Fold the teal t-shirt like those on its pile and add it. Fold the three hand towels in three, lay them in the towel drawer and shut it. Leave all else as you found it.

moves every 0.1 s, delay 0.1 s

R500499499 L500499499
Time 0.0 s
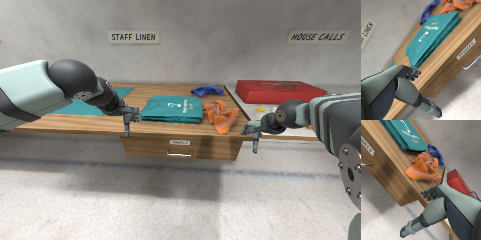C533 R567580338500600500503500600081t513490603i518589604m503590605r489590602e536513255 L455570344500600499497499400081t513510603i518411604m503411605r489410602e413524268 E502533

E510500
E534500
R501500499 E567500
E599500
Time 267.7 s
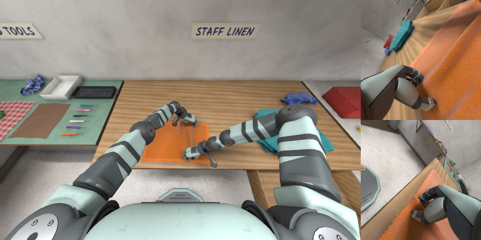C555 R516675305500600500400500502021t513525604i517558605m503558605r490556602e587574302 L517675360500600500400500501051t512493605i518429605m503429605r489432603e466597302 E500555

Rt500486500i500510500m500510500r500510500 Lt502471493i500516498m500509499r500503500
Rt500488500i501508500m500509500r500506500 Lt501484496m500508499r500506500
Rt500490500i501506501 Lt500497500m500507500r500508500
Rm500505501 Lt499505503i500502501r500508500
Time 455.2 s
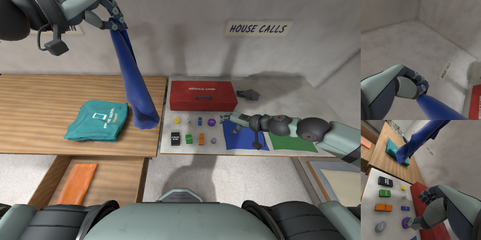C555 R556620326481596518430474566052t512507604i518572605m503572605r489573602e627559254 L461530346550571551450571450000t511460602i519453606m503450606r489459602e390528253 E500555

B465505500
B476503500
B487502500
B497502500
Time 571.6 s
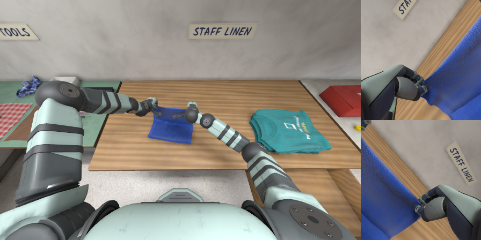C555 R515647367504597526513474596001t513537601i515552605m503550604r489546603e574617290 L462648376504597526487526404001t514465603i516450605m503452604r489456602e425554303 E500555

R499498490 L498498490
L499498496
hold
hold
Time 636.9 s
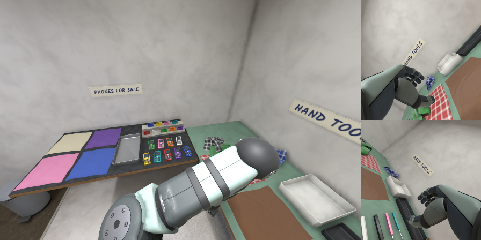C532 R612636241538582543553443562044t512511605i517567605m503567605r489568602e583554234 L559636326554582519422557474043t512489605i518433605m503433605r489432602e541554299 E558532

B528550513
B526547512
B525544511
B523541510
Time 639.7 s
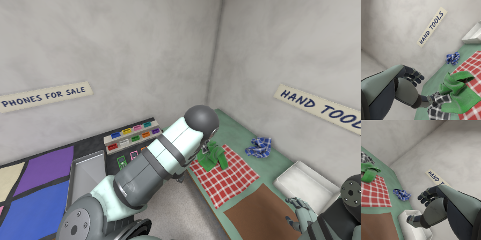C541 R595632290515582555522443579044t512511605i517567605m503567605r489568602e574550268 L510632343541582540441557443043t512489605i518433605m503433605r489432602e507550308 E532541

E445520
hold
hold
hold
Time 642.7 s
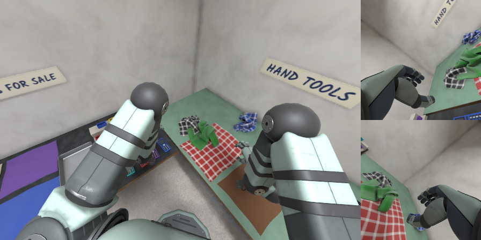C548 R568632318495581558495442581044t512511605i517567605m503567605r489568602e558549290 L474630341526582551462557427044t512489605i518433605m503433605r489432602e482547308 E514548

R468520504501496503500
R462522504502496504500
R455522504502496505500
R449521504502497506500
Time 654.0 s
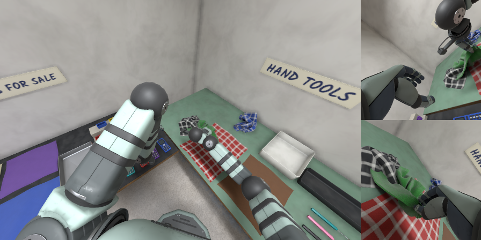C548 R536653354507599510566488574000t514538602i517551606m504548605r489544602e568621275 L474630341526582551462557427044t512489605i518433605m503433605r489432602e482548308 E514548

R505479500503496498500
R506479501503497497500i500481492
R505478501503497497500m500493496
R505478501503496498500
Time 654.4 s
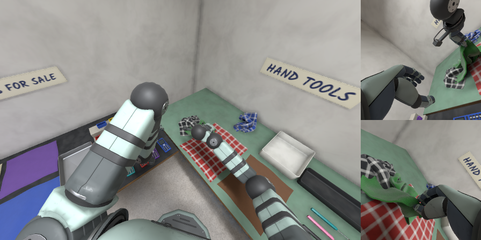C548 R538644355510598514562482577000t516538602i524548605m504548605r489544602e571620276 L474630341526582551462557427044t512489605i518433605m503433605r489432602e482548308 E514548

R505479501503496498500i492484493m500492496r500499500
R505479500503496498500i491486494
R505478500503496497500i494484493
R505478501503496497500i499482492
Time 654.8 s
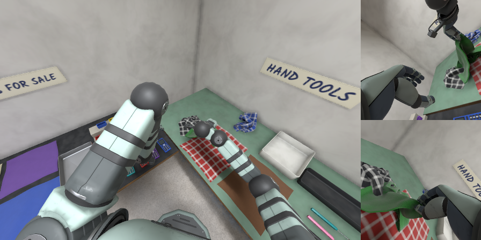C548 R540635356512597519556477580000t512539602i517550606m502548604r489543602e574618276 L474630341526582551462557427044t512489605i518433605m503433605r489432602e482548308 E514548

R505478501503496498500m502493497
R505479501503496498500
R505479500503496498500
R505479500503496498500
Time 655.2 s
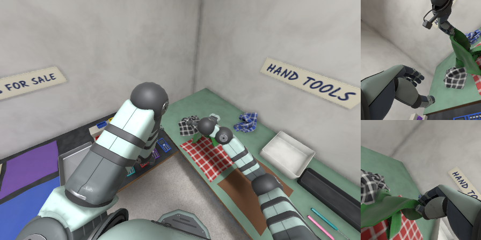C548 R542627357514596524551472581000t512539602i515550606m502547604r489543602e576617277 L474630341526582551462557427044t512489605i518433605m503433605r489432602e482547308 E514548

R504484500502497498500i501481492
R502491500
hold
R500499499501500500500
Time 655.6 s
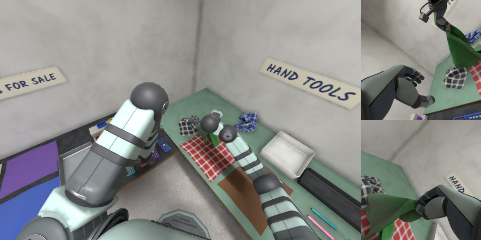C548 R544622357515595526548470583000t512539602i516550606m502548604r489543602e577616277 L474630341526582551462557427044t512489605i518433605m503433605r489432602e482547308 E514548

hold
hold
hold
hold
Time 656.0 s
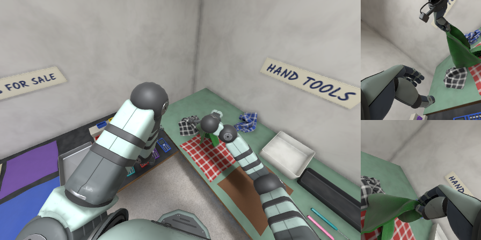C548 R544622357515595527548469582000t512539602i516550606m502548604r489543602e577616277 L474630341526582551462557427044t512489605i518433605m503433605r489432602e482547308 E514548

hold
hold
hold
hold
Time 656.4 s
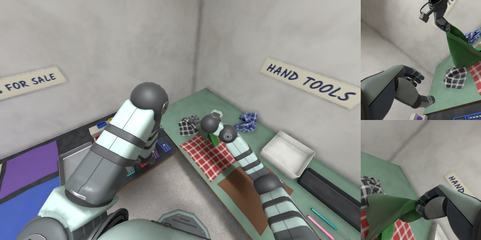C548 R544622357515595527548469582000t512539602i516550606m502548604r489543602e577616277 L474630341526582551462557427044t512489605i518433605m503433605r489432602e482547308 E514548

hold
hold
hold
hold
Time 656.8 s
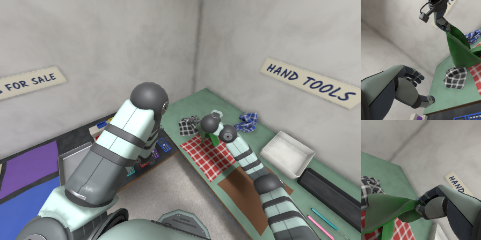C548 R544622357515595527548469582000t512539602i516550606m502548604r489543602e577616277 L474630341526582551462557427044t512489605i518433605m503433605r489432602e482547308 E514548

hold
hold
hold
hold
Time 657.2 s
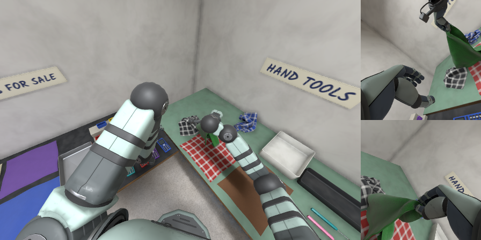C548 R544622357515595527548469582000t512539602i516550606m502548604r489543602e577616277 L474630341526582551462557427044t512489605i518433605m503433605r489432602e482547308 E514548

hold
hold
hold
hold
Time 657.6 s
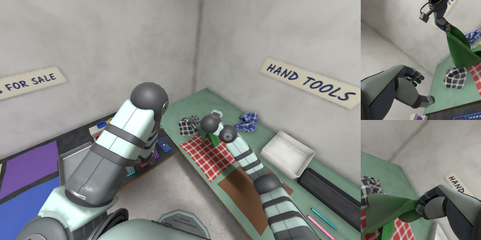C548 R544622357515595527548469582000t512539602i516550606m502548604r489543602e577616277 L474630341526582551462557427044t512489605i518433605m503433605r489432602e482547308 E514548

hold
hold
hold
hold
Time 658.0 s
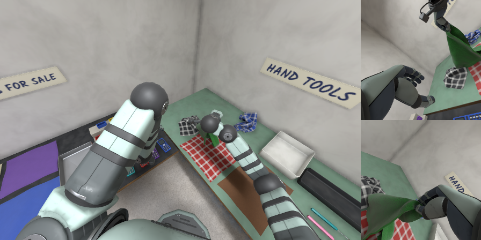C548 R544622357515595527548469582000t512539602i516550606m502548604r489543602e577616277 L474630341526582551462557427044t512489605i518433605m503433605r489432602e482547308 E514548

hold
hold
R501488500502499499500
R503477501503499498500
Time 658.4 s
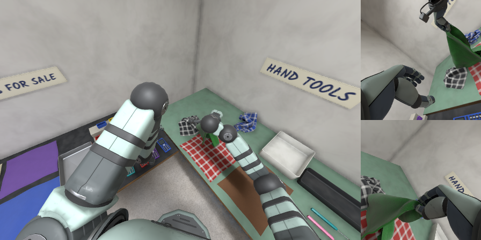C548 R544621358516595528547468582000t512539602i516550606m502548604r489543602e577615277 L474630341526582551462557427044t512489605i518433605m503433605r489432602e482547308 E514548

R504471501504499498500
R504471501504498498500
R504471501504498498500
R503472501504498498500
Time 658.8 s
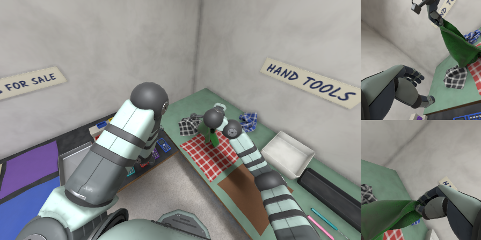C548 R546610359518593533545463581000t512539602i516550606m502548604r489543602e577613279 L474630341526582551462557427044t512489605i518433605m503433605r489432602e482547308 E514548

R503472501504499498500
R504471502504499498500
R504472502504499498500e504488505
R504472501504498498500e506487505
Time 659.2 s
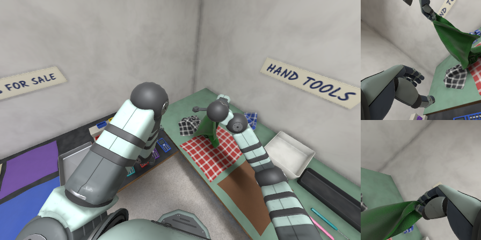C548 R547598360519590538542457580000t512539602i516550606m502548604r489543602e577609281 L474630341526582551462557427044t512489605i518433605m503433605r489432602e482547308 E514548

R504472501504498498500e505487505
R504472501505499498500
R504472501505499498500
R503472501504498498500
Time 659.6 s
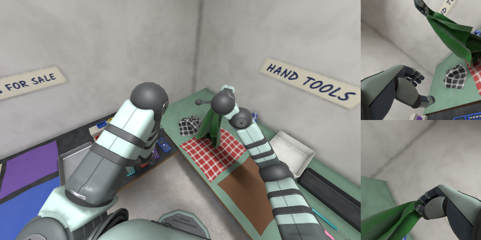C548 R549586361521587544539451578000t512539602i516550606m502548604r489543602e579604283 L474630341526582551462557427044t512489605i518433605m503433605r489432602e482547308 E514548

R503472501504498498500
R503473501504499498500
R502472498504499498500e503486504
R501473495504499498500e505486503
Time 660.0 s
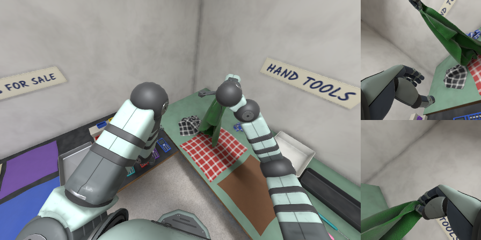C548 R550574363523584549536446576000t512539602i516550606m502548604r489543602e579599285 L474630341526582551462557427044t512489605i518433605m503433605r489432602e482547308 E514548

R501473494504499498500e503487503
R500473494504499498500e501486504
R499473494504499498500
R499473494504499498500
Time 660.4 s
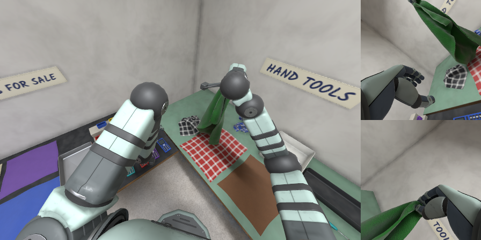C548 R551563361524580554533441573000t512540602i516551606m502548604r489543602e580593287 L474630341526582551462557427044t512489605i518433605m503433605r489432602e482548308 E514548

R500473494504499499500
R500474494504499499500
R500473494504499498500
R500473494504499498500
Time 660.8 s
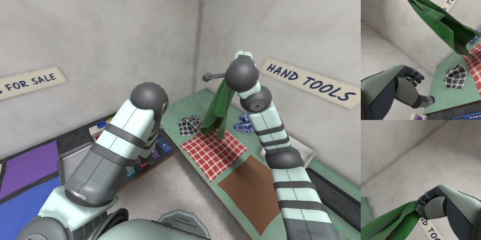C548 R551550359525576560530435570000t512540602i516551606m502548604r489543602e578587289 L474630341526582551462557427044t512489605i518433605m503433605r489432602e482548308 E514548

R500473494504499498500
R500474494504499498500
R500473494504499499500
R500475494504499499500
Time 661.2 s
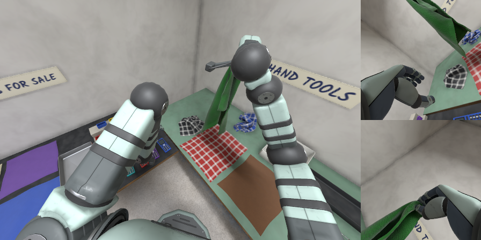C548 R551540357526573564528431567000t512540602i516551606m502548604r489543602e578583290 L474630341526582551462557427044t512489605i518433605m503433605r489432602e482548308 E514548

R500484496
hold
hold
hold
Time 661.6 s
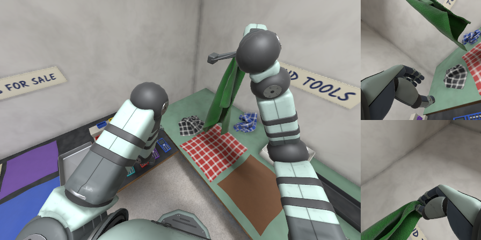C548 R551535356526571566527429566000t512540602i516551606m502548604r489543602e577579291 L474630341526582551462557427044t512489605i518433605m503433605r489432602e482548308 E514548

hold
R499499498
hold
hold
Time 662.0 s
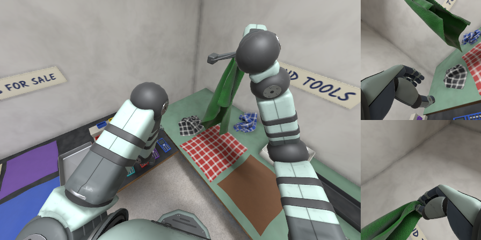C548 R551535356526571566527429566000t512540602i516551606m502548604r489543602e576579291 L474630341526582551462557427044t512489605i518433605m503433605r489432602e482548308 E514548

hold
hold
hold
hold
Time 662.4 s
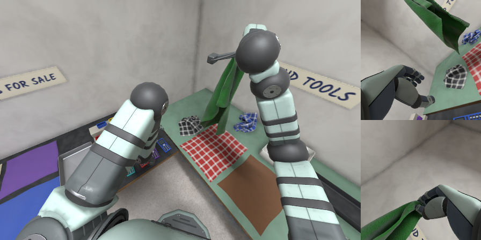C548 R551535356526571566527429566000t512540602i516551606m502548604r489543602e576579291 L474630341526582551462557427044t512489605i518433605m503433605r489432602e482548308 E514548

hold
hold
hold
hold
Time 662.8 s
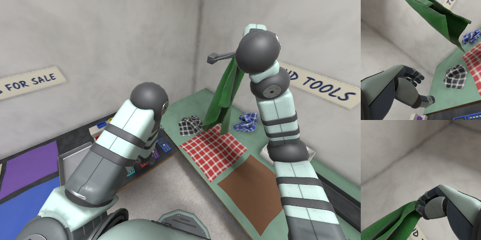C548 R551535356526571566527429566000t512540602i516551606m502548604r489543602e576579291 L474630341526582551462557427044t512489605i518433605m503433605r489432602e482548308 E514548

hold
B499499499
B496495496
B490489492
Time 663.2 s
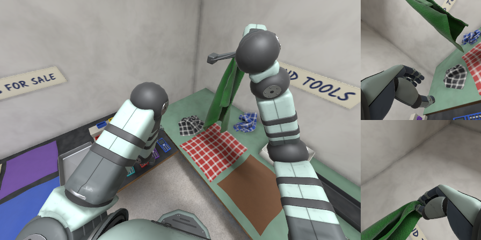C548 R551535356526571565527429566000t512540602i516551606m502548604r489543602e577579291 L474630341526582551462557427044t512489605i518433605m503433605r489432602e482547308 E514548

B483482486
B476476481
B470470476
B465464472
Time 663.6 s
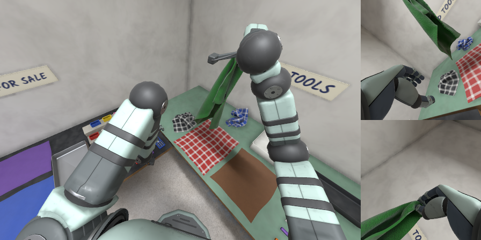C548 R551535356526571565527429566000t512540602i516551606m502548604r489543602e575579292 L474630340526582551462557427044t512489605i518433605m503433605r489432602e480547308 E514548

B461460468
B457456465
B454454463
B452451461
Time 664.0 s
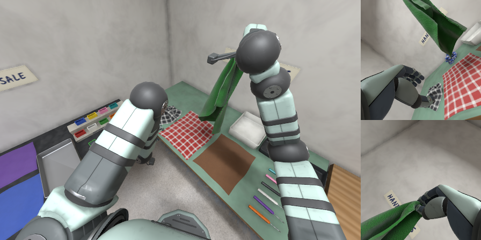C548 R551535356526571565527429566000t512539602i516551606m502548605r489543602e577579290 L474630341526582551462557427044t512489605i518433605m503433605r489432602e482547307 E514548

B451450460
B451451460
B451451461
B453453463
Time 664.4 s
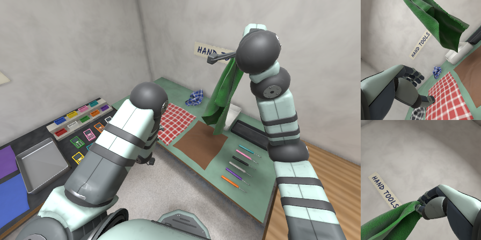C548 R551535356526571566527429565000t512539602i516551606m502548605r489543602e573579295 L474630341526582551462557427044t512489605i518433605m503433605r489432602e478547311 E514548

B457456465
B461460467
B465464471
B469469476
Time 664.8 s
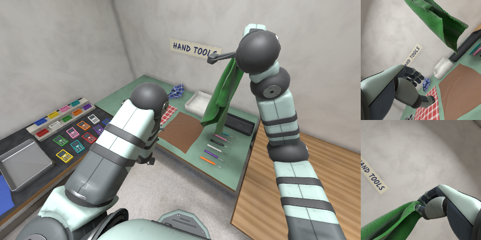C548 R551535357526571566527429565000t512539602i516551606m502548605r489543602e573579295 L474630341526582551462557427044t512489605i518433605m503433605r489432602e479548311 E514548

B475475480
B481481484
B488487490
B495494496
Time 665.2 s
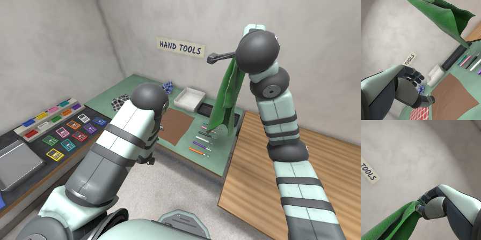C548 R551535357526571566527429565000t512539602i515551606m502548605r489543602e575579293 L473630342526582551462557427044t512489605i518433605m503433605r489432602e480548310 E514548

B499496498
B499492498
B497484496
B496477494
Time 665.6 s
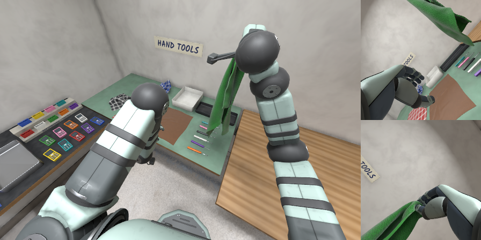C548 R551535356526571565526430566000t512539602i515551606m502548605r489543602e578579289 L475631341526582551463557427044t512489605i518433605m503433605r489432602e484547306 E514548

B494470491
B493463489
B492457488
R501500499 B491452487
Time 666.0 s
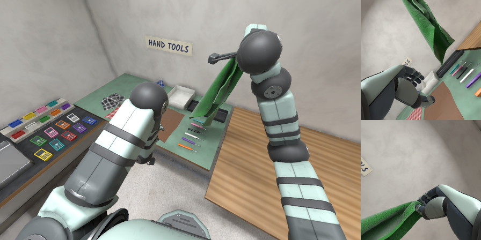C548 R551535356526571566527429565000t512539602i515551606m502548605r489543602e575579292 L474630341526582551462557427044t512489605i518433605m503433605r489432602e480547308 E514548

B490447485
B489443484
B489440483
B488436482
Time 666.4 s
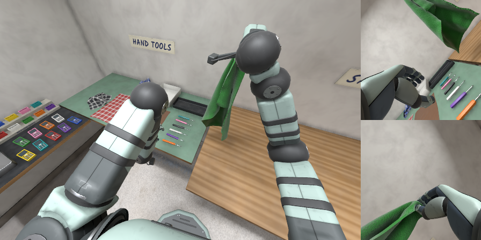C548 R551535356526571566527429566000t512539602i515551606m502548605r489543602e574579292 L474630341526582551462557427044t512489605i518433605m503433605r489432602e479547309 E514548

B487434482
B487432481
B487432481
B487431481
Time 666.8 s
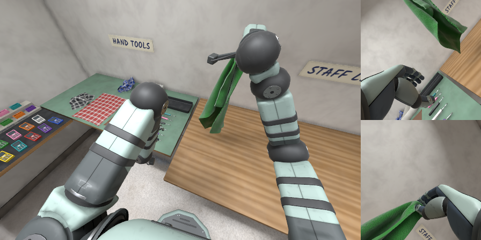C548 R551535356526571566527429566000t512539602i515551606m502548605r489543602e577579290 L474630341526582551462557427044t512489605i518433605m503433605r489432602e482547308 E514548

B487433481
B487434481
B487436482
B488439483
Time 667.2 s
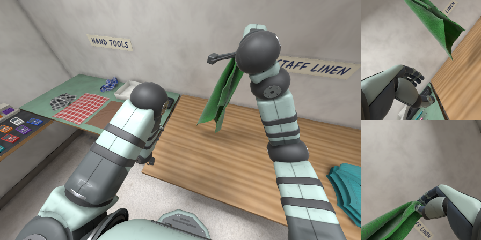C548 R551535356526571566527429566000t512539602i515551606m502548605r489543602e572579293 L474630341526582551462557427044t512489605i518433605m503433605r489432602e477547309 E514548

B489443484
B490447485
B491453487
B492457488
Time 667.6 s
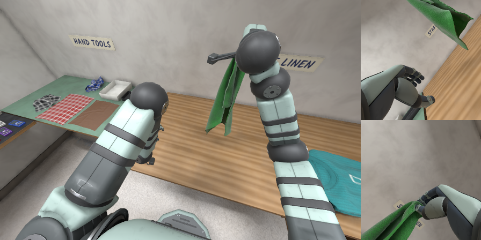C548 R551535356526571566527429565000t512539602i515551606m502548605r489543602e573579292 L474630341526582551462557427044t512489605i518433605m503433605r489432602e478548309 E514548

B494464490
B495470491
B496477493
B497484495
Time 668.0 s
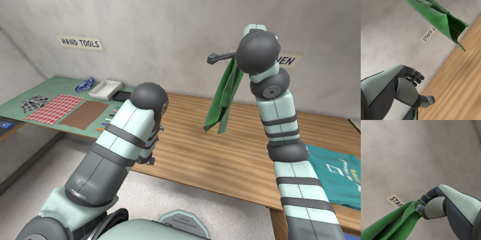C548 R551535357526571566527429566000t512539602i515551606m502548605r489543602e575579291 L473630341526582551462557427044t512489605i518433605m503433605r489432602e481548308 E514548

B498491498
hold
hold
hold
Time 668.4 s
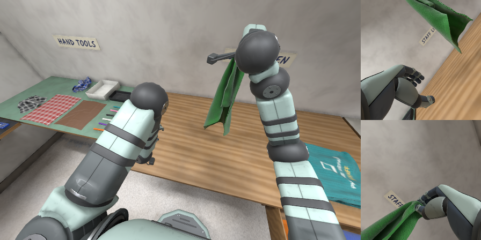C548 R551535357526571566527429566000t512539602i515551606m502548605r489543602e576579291 L474630341526582551462557427044t512489605i518433605m503433605r489432602e482548308 E514548

hold
hold
hold
hold
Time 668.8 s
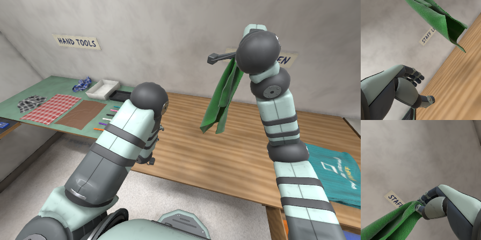C548 R551535356526571566527429566000t512539602i515551606m502548605r489543602e577579291 L474630341526582551462557427044t512489605i518433605m503433605r489432602e482548308 E514548

hold
hold
E497499
E481492
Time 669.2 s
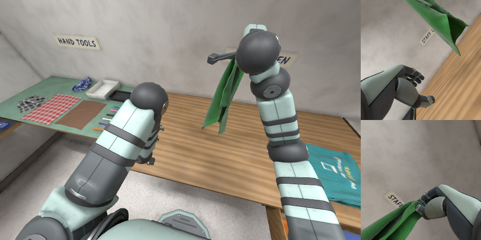C548 R551535356526571566527429566000t512539602i515551606m502548605r489543602e576579291 L474630341526582551462557427044t512489605i518433605m503433605r489432602e482548308 E514548

E458482
E443476
E449478
hold
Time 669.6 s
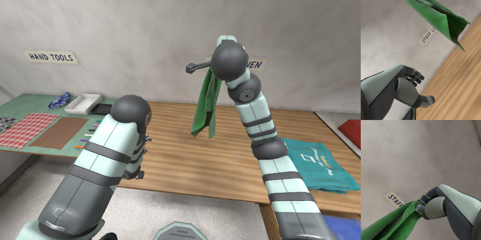C544 R529536362515571569516429569000t512539602i515551606m502548605r489543602e565581301 L456632334517582555475557422044t512489605i518433605m503433605r489432602e469549303 E505544

hold
hold
hold
hold
